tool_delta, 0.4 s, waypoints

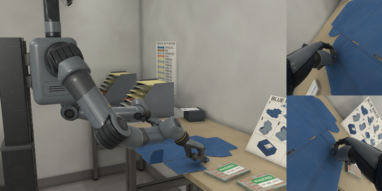R 217 537 1248, 12 99 -9, 89 -7 45, 0, tips 35 77 94, 29 110 121, 6 41 65, -13 37 59. L 73 537 1639, 2 99 16, -97 5 -25, 0, tips 35 -77 94, 30 -111 120, 6 -41 65, -13 -37 59. Base. Camera 1344, 0 18 98, 100 2 0

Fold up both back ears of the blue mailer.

R505501491502503497500t500500500i500499499m500500500r500500501 L505498491499504503500t500500500i500502500m500500500r500500501 B500500500
